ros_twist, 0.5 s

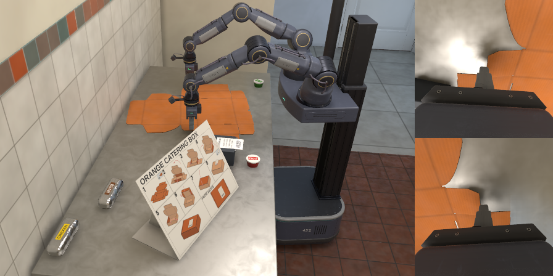R 637 -239 52, 0 0 -100, -1 -100 0, 0. L 643 224 51, 0 0 -100, -1 -100 0, 0. Base. Camera 690 1823 1046, -6 -83 -55, -100 6 2

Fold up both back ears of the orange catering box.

right_twist: {linear: {x: 0.000, y: 0.005, z: -0.036}, angular: {x: 0.00, y: 0.00, z: 0.00}}
right_gripper: {position: 0.000}
left_twist: {linear: {x: 0.000, y: -0.006, z: -0.036}, angular: {x: 0.00, y: 0.00, z: 0.00}}
left_gripper: {position: 0.000}
cmd_vel: {linear: {x: 0.000, y: 0.000}, angular: {z: 0.000}}
